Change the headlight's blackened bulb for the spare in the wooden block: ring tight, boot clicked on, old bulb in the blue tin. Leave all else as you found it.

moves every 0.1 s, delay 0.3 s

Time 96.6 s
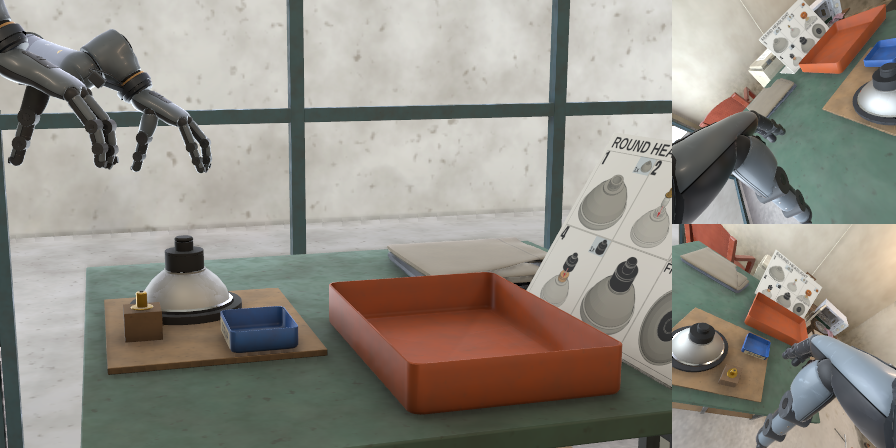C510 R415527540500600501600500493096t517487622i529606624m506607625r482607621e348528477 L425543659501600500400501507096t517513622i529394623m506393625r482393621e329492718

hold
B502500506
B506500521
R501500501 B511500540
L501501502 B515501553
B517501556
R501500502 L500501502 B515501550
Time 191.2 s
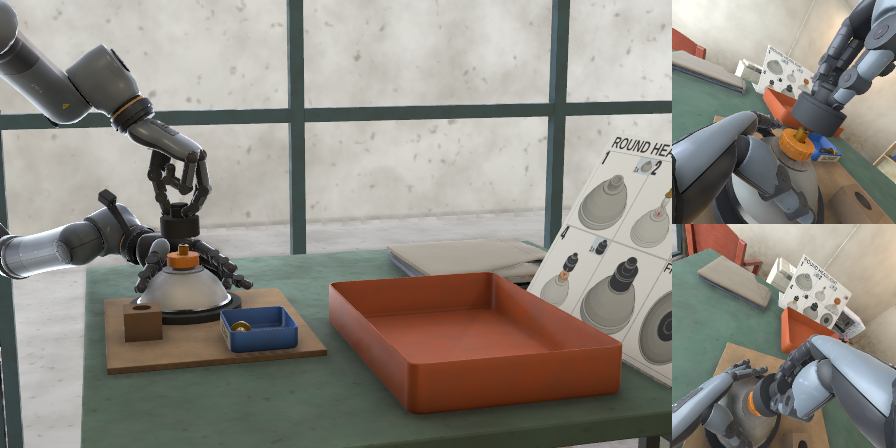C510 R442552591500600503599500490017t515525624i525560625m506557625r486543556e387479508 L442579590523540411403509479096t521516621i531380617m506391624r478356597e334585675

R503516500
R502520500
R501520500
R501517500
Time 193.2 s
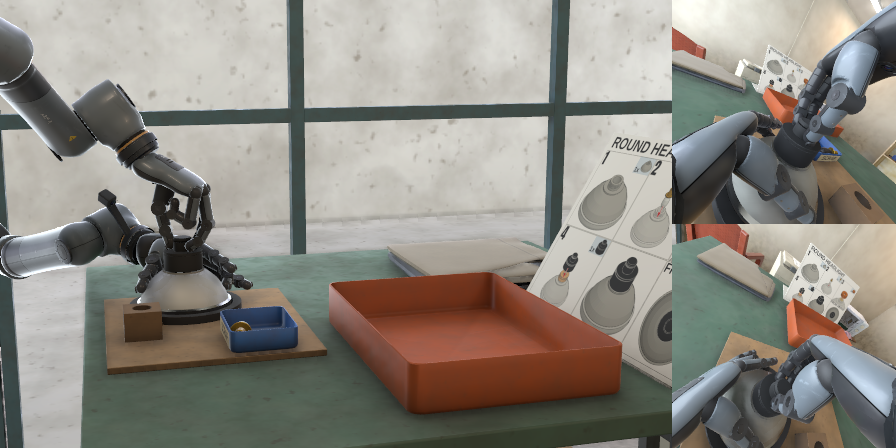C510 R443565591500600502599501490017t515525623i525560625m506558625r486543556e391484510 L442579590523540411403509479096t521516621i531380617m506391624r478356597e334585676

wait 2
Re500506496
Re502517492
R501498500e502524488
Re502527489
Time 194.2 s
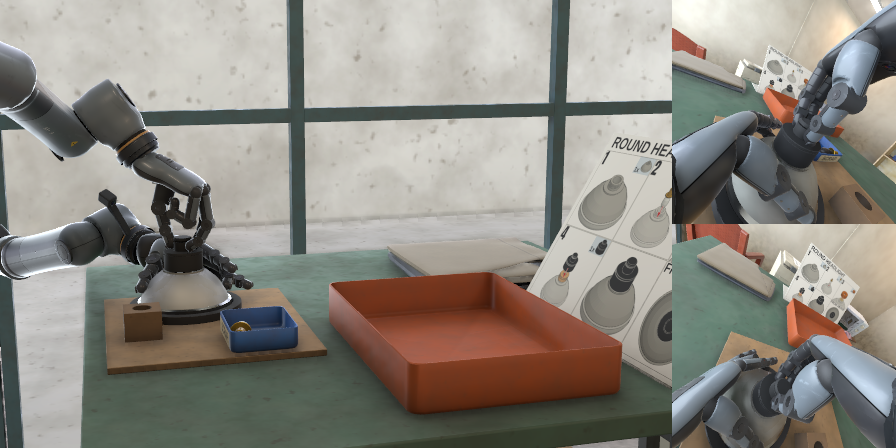C510 R443565591500600502599501490017t515525623i525560625m506558625r486543556e392493506 L443579590523540411403509479096t521516621i531380617m506391624r478356597e334585675

R500499500e500531495
Re500532497
R500499500500499501500e500534500
Rt505528491i499485494m500487493e499533501
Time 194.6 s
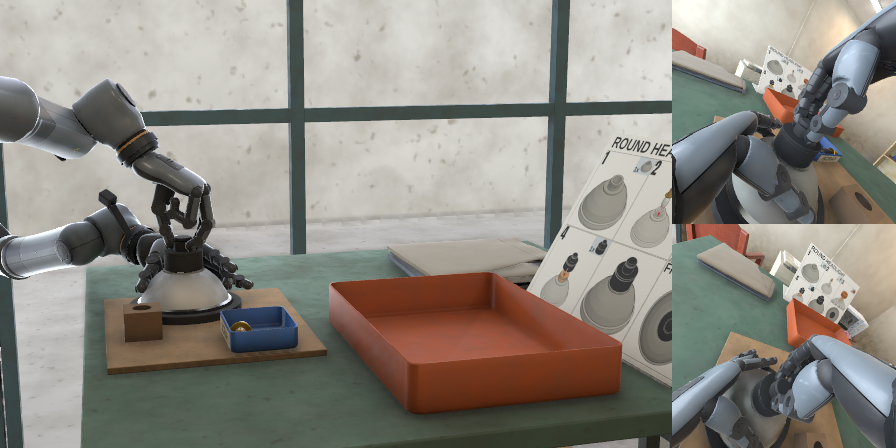C510 R443564591500600503599501490017t515525623i525560625m506558625r486543556e393506503 L443579590523540411403509479096t521516621i531380617m506391624r478356597e334585675

R500499499501499500500t502511498i500494498m500495498
R501499499501498500500t500499500i500501500m500501500 L500505502
Rt500499500i500501500 L500495503
R500497499501498500500t500499500i500502500m500503500 L500482505
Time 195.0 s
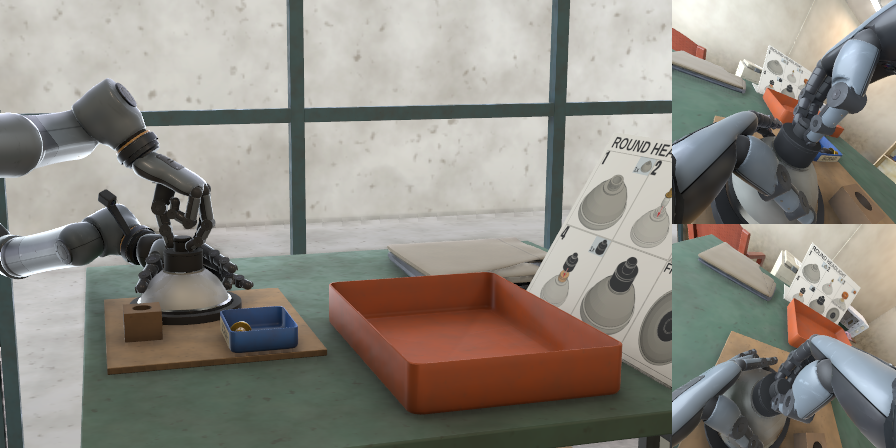C510 R443564591499600502600501490018t515525624i525560625m506558625r486543556e394520503 L443579590524540411403510479096t521516621i531380617m506391624r478356597e334585675

R499485499t500499499i500502500m500503500 L497473516
R497470498500500500500t500498499i501506500m500506500r500500501 L493473529m500497499
R490460489499501500500t501494499i501511499m500513499r500499505 L490477538
R483459478498501500500t501490500i501515500m500517500r500498507 L489482543
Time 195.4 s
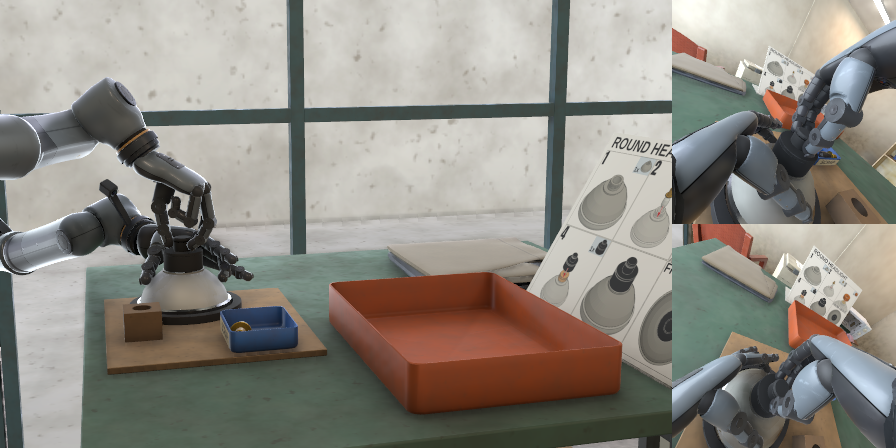C510 R443563590499600503600501493024t515521624i525562625m506560625r486543556e393521502 L443574592523540411403508478096t518509623i531380617m506401625r478356597e335584676

R478465470t501487501i502517500m500519500r500498507 L489486543
R476473466499501501500m500513500r500499505 L490487539
R480481470498501501500t501496500i501507500r500499504 L492489532
R485487479 L494492525
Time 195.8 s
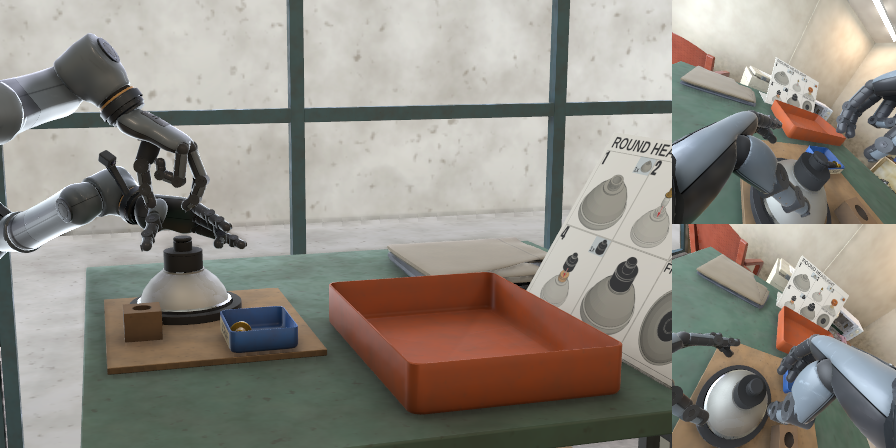C510 R438546584501600502600500491045t516514623i526575625m506575625r487541562e390514498 L438565609523540411403508478096t518506624i531380617m506396624r478356597e332579690

R492494489499501501500 L497496514
hold
L501500500
L501501500
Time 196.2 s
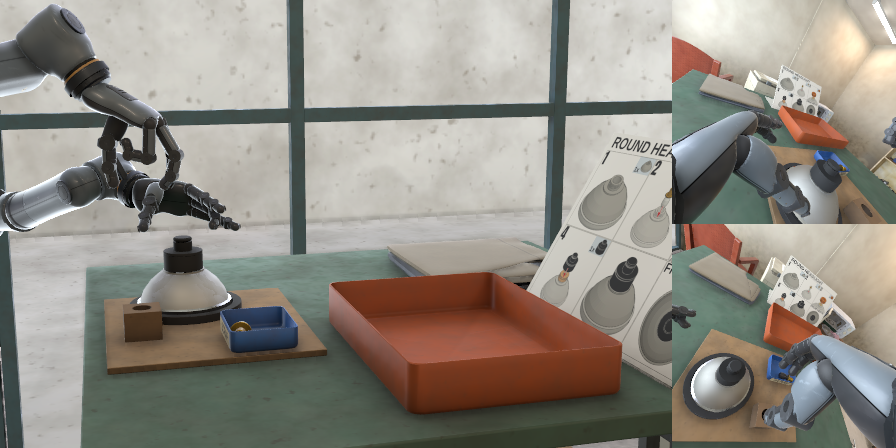C510 R431538572500600500600500490060t517508624i527585625m506585625r487540566e378507488 L434561622523541412403508478096t518506624i531380617m506395624r478356597e326572703

hold
R499500500
hold
hold
hold
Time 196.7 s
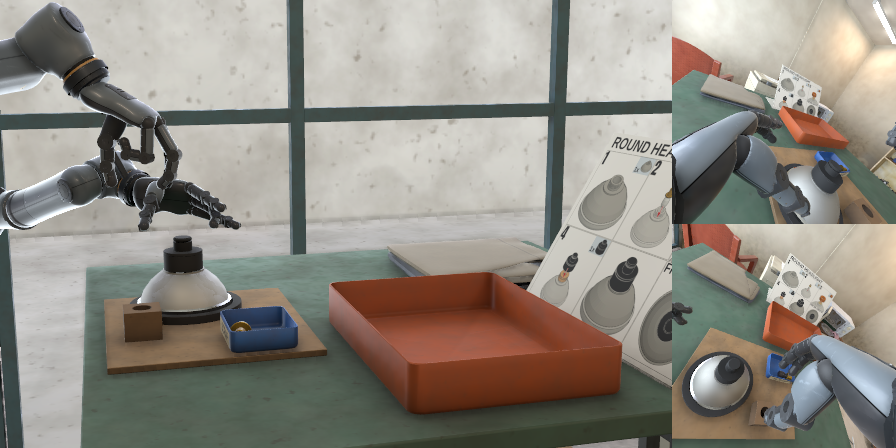C510 R431538572500600500599500490060t517508623i527585625m506585625r487540566e378506488 L435561622523540411403508479096t518506624i531380617m506395624r478356597e325571704

hold
hold
hold
hold
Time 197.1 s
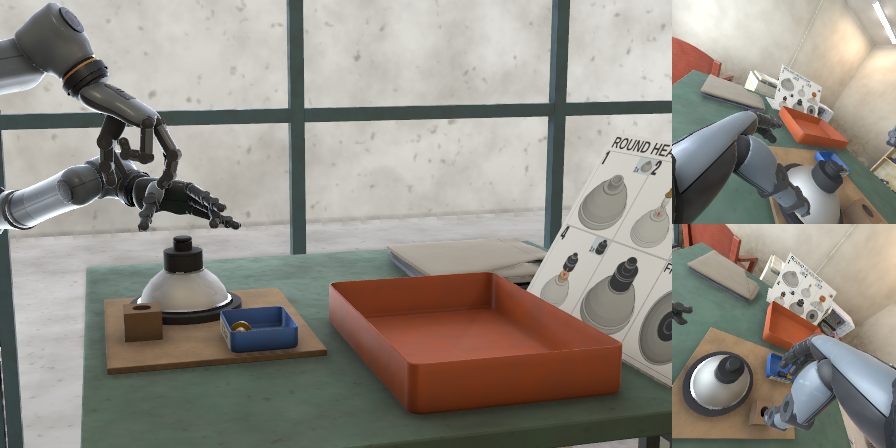C510 R431538572500600500599500490060t517508623i527585625m506585625r487540566e378506488 L435561622523540411403508479096t518506624i531380617m506395624r478356597e325571704

hold
hold
hold
hold
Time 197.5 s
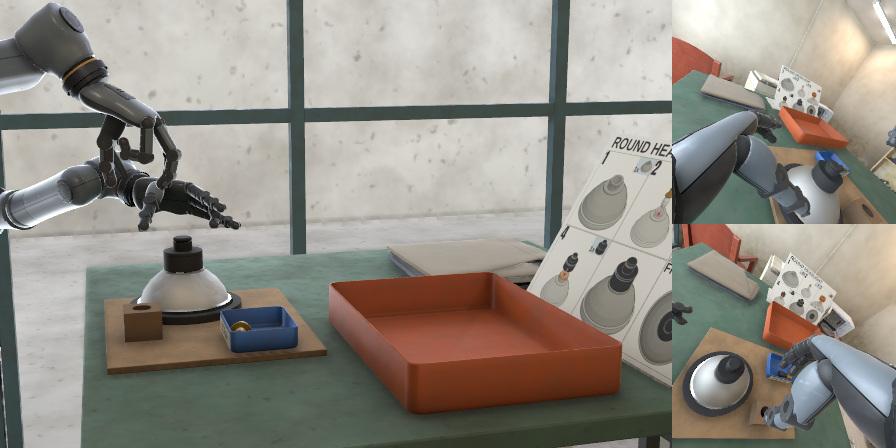C510 R431538572500600500599500490060t517508623i527585625m506585625r487540566e378506488 L435561622523540411403508479096t518506624i531380617m506395624r478356597e325571704

done
